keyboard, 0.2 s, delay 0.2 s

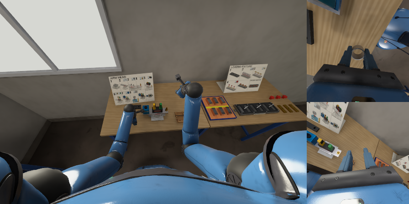R 179 506 488, -4 71 71, 67 -50 54, 35. L -162 817 398, 1 100 6, 25 6 -97, 37. Base. Camera 893, 0 80 60, 100 0 0

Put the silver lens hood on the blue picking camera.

L> d6 r41 w8 i5 q1 x13
